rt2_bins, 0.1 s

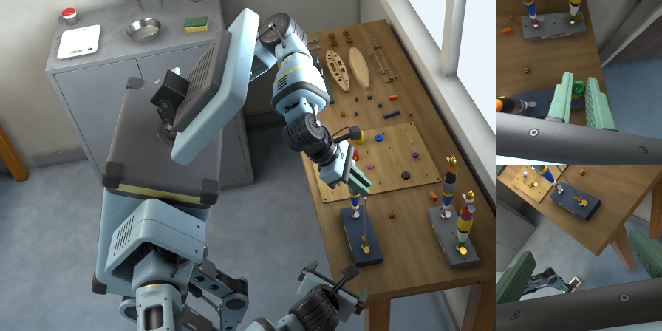R 419 -276 1071, 27 75 -60, 83 -50 -26, 110. L 501 -60 1122, 61 -15 -78, -25 -97 -1, 16. Base. Camera 392 -972 2126, -12 71 -70, 99 1 -15

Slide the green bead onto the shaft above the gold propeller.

0 128 128 128 128 128 128 0 128 128 123 128 128 128 226 128 128 128
